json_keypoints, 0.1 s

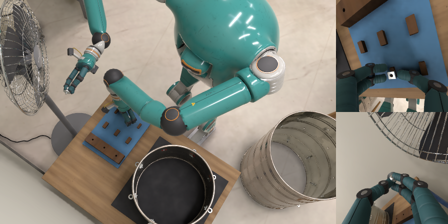R 540 -224 200, 91 41 5, 29 -54 -79, 0, tips 0 -4 145, 12 8 147, -12 3 145. L 433 -61 9, 11 33 -94, -12 -93 -34, 19, tips 0 18 129, 12 -17 130, -12 -18 131. Base. Camera 644 344 1253, -27 -24 -93, -74 68 4
{"right": {"points": [431.0, -273.0, 193.4, 537.2, -218.2, 207.9, 543.1, -229.0, 192.1], "thumb": [0.0, -4.0, 144.8], "index": [11.5, 8.4, 147.4], "middle": [-11.5, 3.4, 145.4]}, "left": {"points": [419.1, -100.5, 121.1, 430.1, -78.8, 2.0, 435.0, -42.7, 15.3], "thumb": [0.0, 18.4, 128.9], "index": [11.5, -17.1, 130.5], "middle": [-11.5, -17.8, 130.8]}, "base": [0.0, 0.0, 0.000]}

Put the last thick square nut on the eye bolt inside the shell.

{"right": {"points": [431.0, -273.0, 193.5, 537.2, -218.1, 208.0, 543.1, -229.0, 192.3], "thumb": [0.0, 0.1, 143.1], "index": [11.5, -0.5, 143.4], "middle": [-11.5, 1.5, 144.7]}, "left": {"points": [404.4, -94.4, 123.7, 431.5, -79.5, 6.1, 435.5, -42.2, 18.3], "thumb": [0.0, 19.3, 129.5], "index": [11.5, -16.7, 130.7], "middle": [-11.5, -18.1, 130.9]}}
